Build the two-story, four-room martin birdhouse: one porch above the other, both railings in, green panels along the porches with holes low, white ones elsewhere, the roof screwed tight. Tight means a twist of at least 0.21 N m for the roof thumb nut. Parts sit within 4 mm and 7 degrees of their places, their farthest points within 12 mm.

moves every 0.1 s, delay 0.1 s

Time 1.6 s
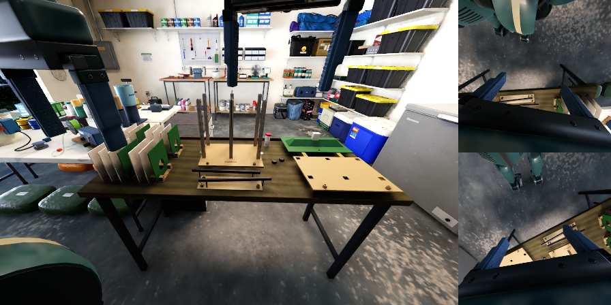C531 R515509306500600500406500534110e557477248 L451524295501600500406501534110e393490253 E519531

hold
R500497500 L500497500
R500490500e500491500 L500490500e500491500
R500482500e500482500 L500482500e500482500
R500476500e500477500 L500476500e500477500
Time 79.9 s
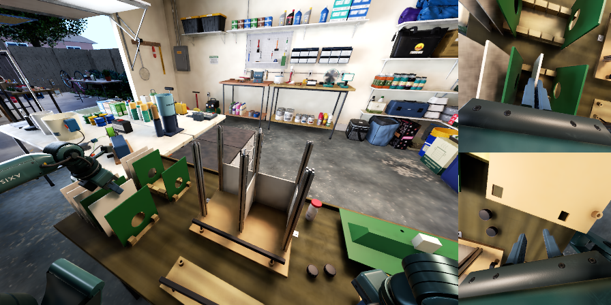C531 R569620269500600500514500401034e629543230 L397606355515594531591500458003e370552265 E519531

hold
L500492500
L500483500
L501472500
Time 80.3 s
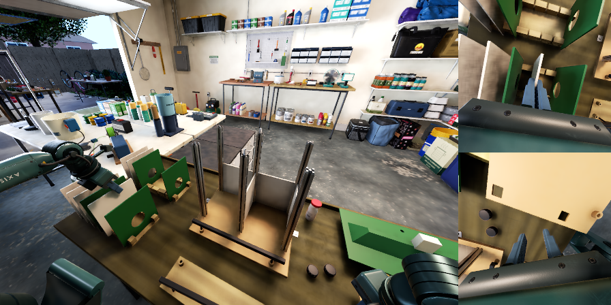C531 R569620269500600500513500401034e629543230 L397602355515594531591500458003e370552265 E519531

L503464501e501502504
L509456503
L516452505
L523452506
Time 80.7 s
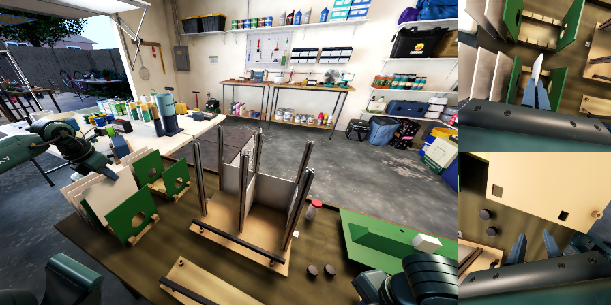C531 R569620269500600500513500401034e630543230 L401585356515594531591499458003e371551269 E519531

L526453507
L528454508
L529455508
L531457509
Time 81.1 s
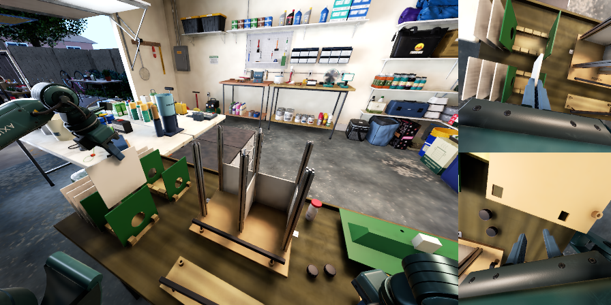C531 R569620269500600500513500401034e629543230 L412566359515594531591499458003e374545280 E519531

L534459509
L537462510e517476529
L539465511e520473529
L540466512
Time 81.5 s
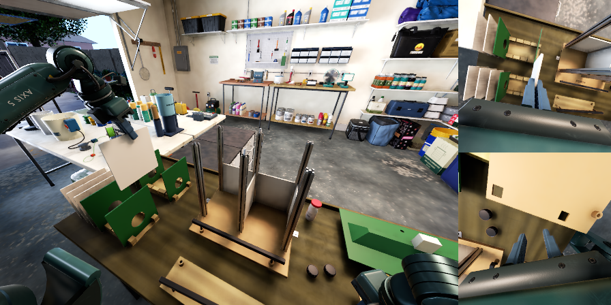C531 R569620269500600500514500401034e629543231 L427550363515594531591499458003e382535292 E519531

L541468512
L542468512
L541467511
L541467511
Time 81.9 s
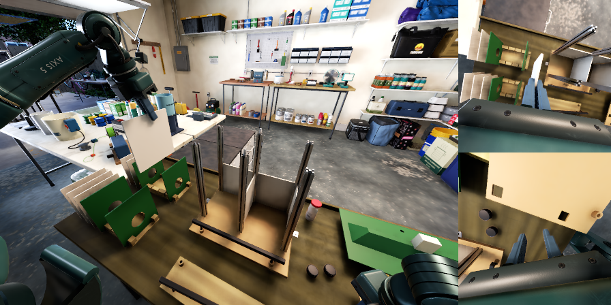C531 R569620269500600500513500401034e629543231 L445536367515594531591499458003e394524303 E519531

L541467511
L541467512e539471516
L542467512
L543470512
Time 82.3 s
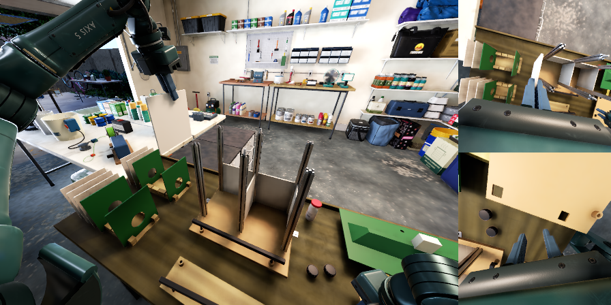C531 R569620269500600500514500401034e629543231 L462522372515594530591499458003e410512311 E519531

L544474512
L544482512
L541491511
L528502508
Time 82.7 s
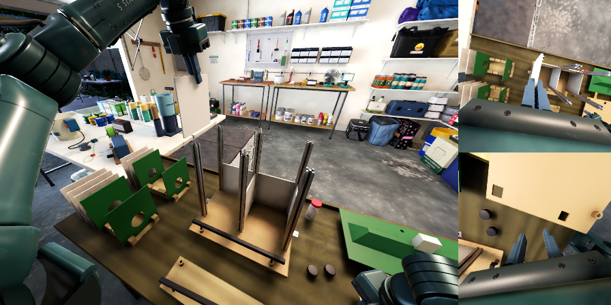C531 R569620269500600500514500401034e629543231 L481514376515594530591499457003e430505315 E519531

L515510505
L504509502
hold
hold
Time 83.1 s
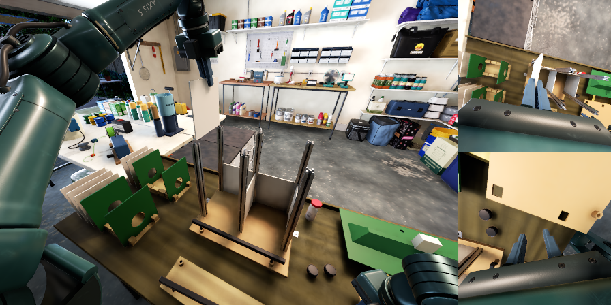C531 R569620269500600500514500401034e630543230 L485517378515594531591499458003e432506316 E519531

hold
L500502500
L500504500
L500507500
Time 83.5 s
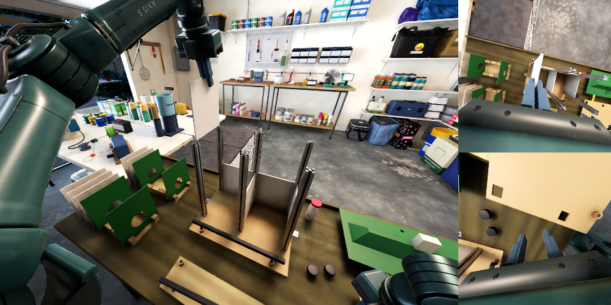C531 R569620269500600500514500401034e629543230 L485517378515594531591499458003e431506316 E519531

L500508500
L500510500
L500510500
L500507500
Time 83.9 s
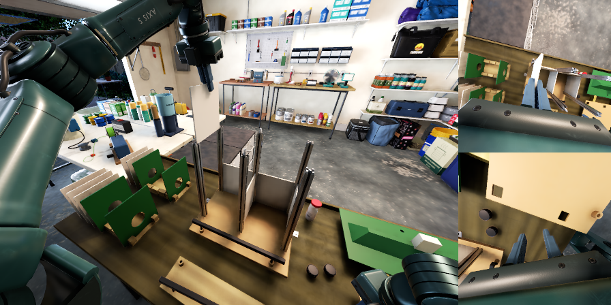C531 R569620269500600500513500401034e629543230 L485521378515594531591499458003e429508317 E519531

hold
hold
hold
L500512500500500500506
L500525500
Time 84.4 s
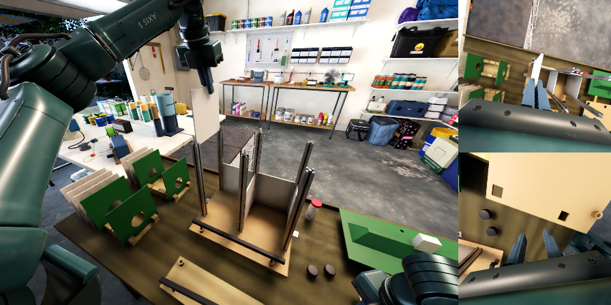C531 R569620269500600500513500401034e629543230 L485522378515594531591499458003e428509317 E519531

L500541501
L500549500
L500553500
L500551500499500500500e485519502
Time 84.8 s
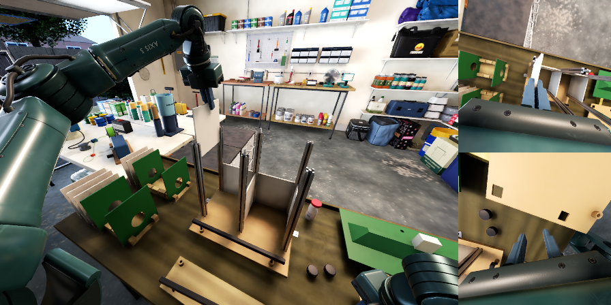C531 R569620269500600500514500401034e629543230 L485540378515594531591499458004e420518319 E519531

L500547499494500501500
L500542498488501502500
L500541498483501503500
L501543497481501502500
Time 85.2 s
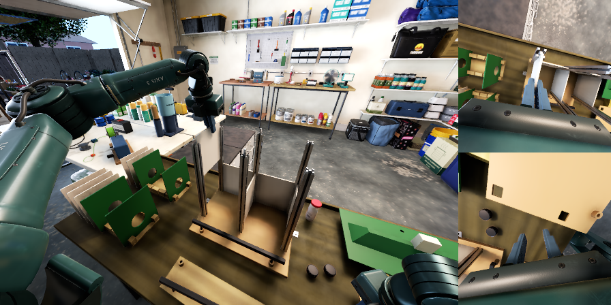C531 R569620269500600500513500401034e630543230 L485559378513597521590497458004e422525321 E519531

L501543497481501502506
L501542497484501501500
L501544498490500500500
L501548498495500499506
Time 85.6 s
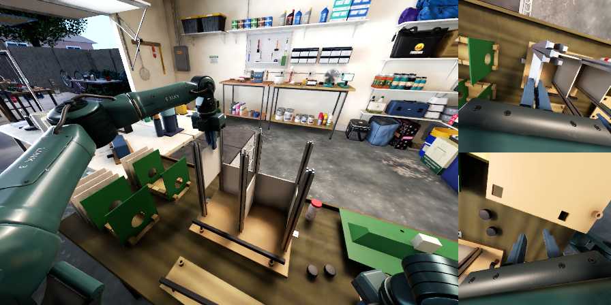C531 R569620269500600500513500401034e629543230 L484577377509600498590491458006e428532325 E519531

L501551499
L501551500
L501543500
L501532499500500499500
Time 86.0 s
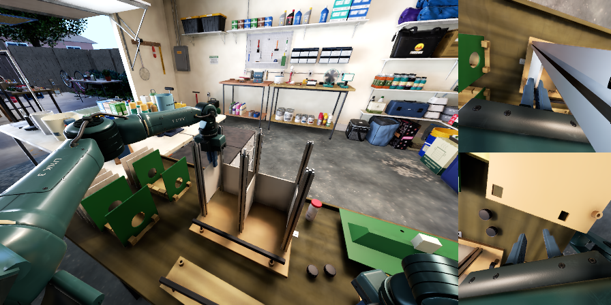C531 R569620269500600500514500401034e629543231 L484598377509600496590490458006e427542326 E519531

L501520499
L501513499500500499510
L501506500500500499509
hold
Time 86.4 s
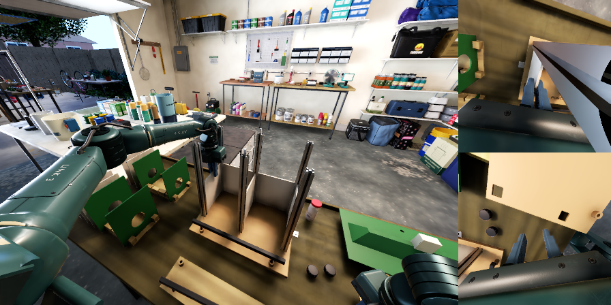C531 R569620269500600500513500401034e629543230 L485606377509600496590491458013e427544326 E519531

hold
hold
hold
L500488500500500500506
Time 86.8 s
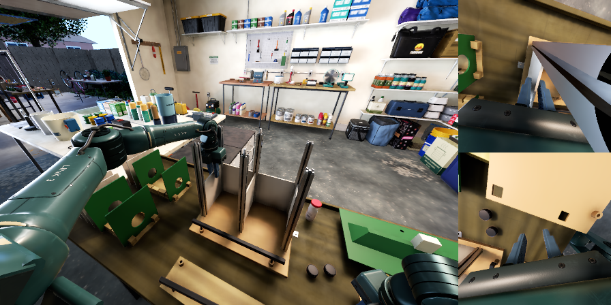C531 R569620269500600500513500401034e629543231 L485606377509600496590490458014e427544326 E519531

L500474500e499487499
L500460500e499479498
L498453501
L489456505
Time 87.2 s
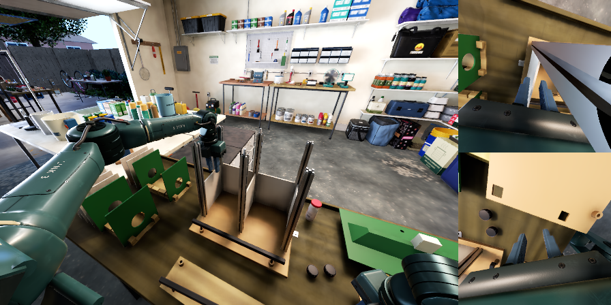C531 R569620269500600500513500401034e629543231 L484594377509600496590490458020e426537325 E519531

L479468509500500501500
L465487514500500502500
L456502517501500503500
L451512519501500503500
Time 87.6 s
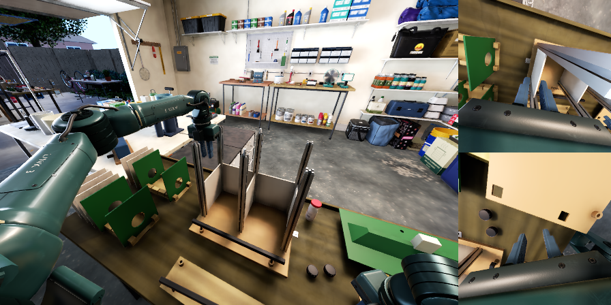C531 R569620269500600500513500401034e629543231 L474583381508600497590492458020e422535324 E519531

L450515520501500503500
L451516520502500503500
L452516519502500503500
L456516517501500503500
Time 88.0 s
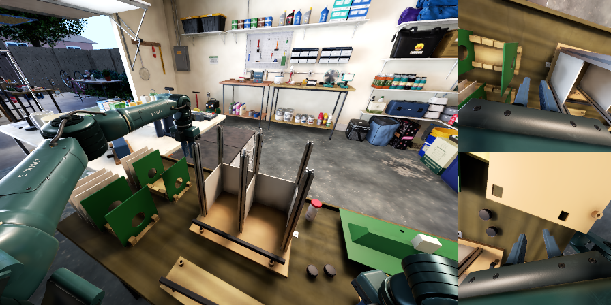C531 R569620269500600500514500401034e629543231 L453590390504600499591496458020e418538323 E519531

L463515515501500502500
L478518509
L490518504501500501500
L498513501
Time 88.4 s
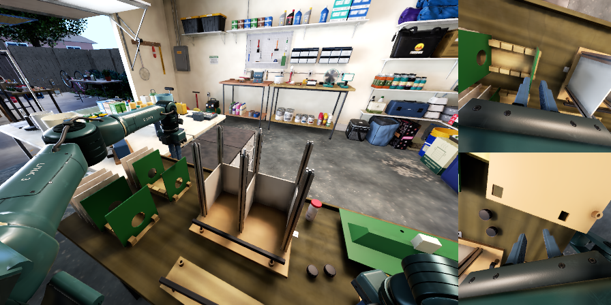C531 R569620269500600500513500401034e629543231 L440597395502600500591498458020e418542323 E519531

hold
hold
hold
L500506500
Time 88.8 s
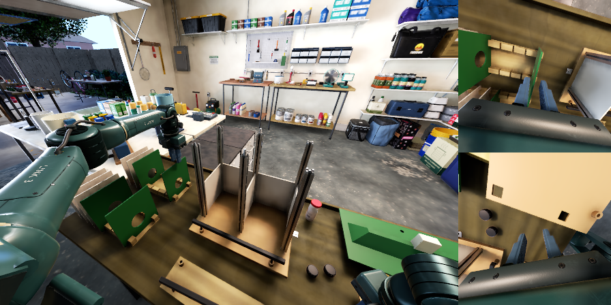C531 R569620269500600500513500401034e629543231 L440599395501600500591499458020e418542323 E519531

L500513500500500500496
L501516500
L503514499
L503509499
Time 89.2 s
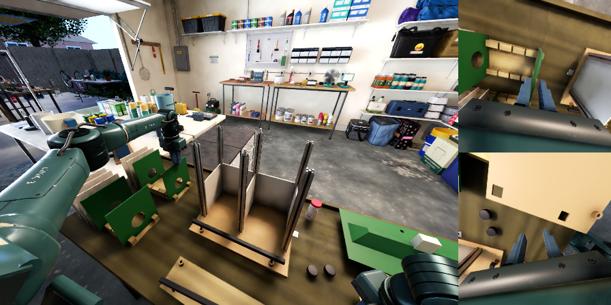C531 R569620269500600500513500401034e629543230 L440604395501600500591499458016e418544323 E519531

hold
hold
L500499500500500500484
hold
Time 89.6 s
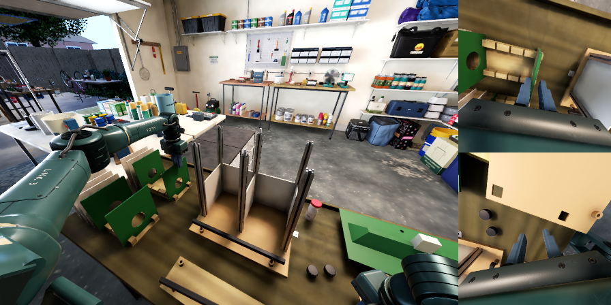C531 R569620269500600500514500401034e629543231 L441605395501600500591499458016e418545323 E519531

hold
hold
hold
hold
L500492500
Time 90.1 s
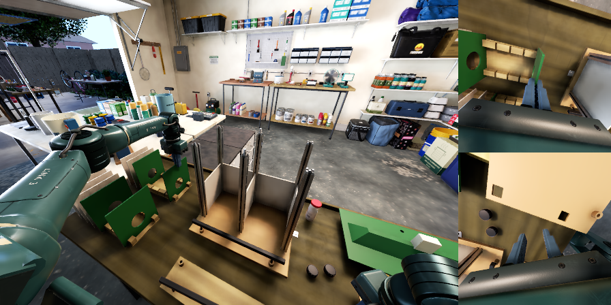C531 R569620269500600500514500401034e629543231 L441605395501600500591499458003e418545323 E519531

L500482500
L501470499
L503461497500501500500
L509453493500504500500
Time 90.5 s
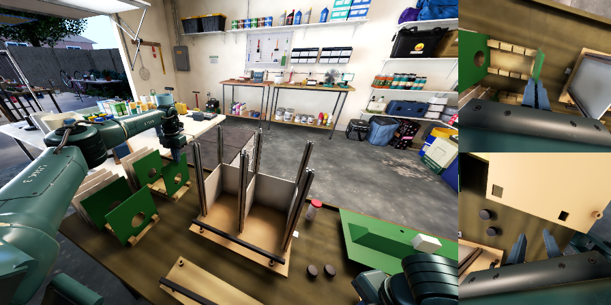C531 R569620269500600500513500401034e629543231 L441594394501600500591500457003e417540323 E519531

L516450489500508500500e500476498
L520450486499510500500e502475496
L522451484499511500500
L523451483500511500500
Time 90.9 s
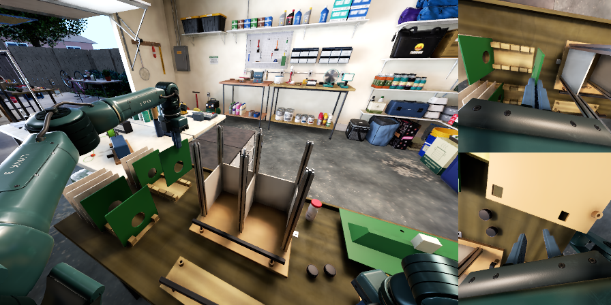C531 R569620269500600500514500401034e629543231 L449573389501600500584499446003e418530321 E519531

L524451483500511500500
L523451483500511500500
L524452483500512500500
L523452483499512500500
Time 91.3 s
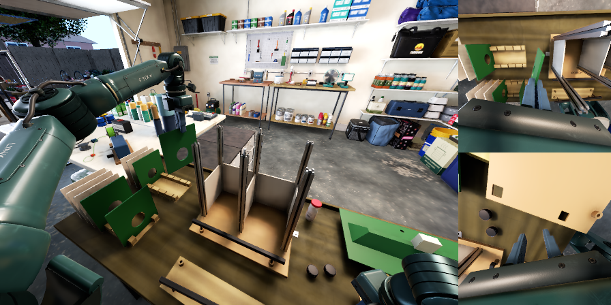C531 R569620269500600500514500401034e629543230 L459553381501600500574500433003e421521320 E519531

L523452483499511500500e520470495
L523451484500511500500e522463490
L524451483500511500500e526462487
L524452483500512500500e530465486
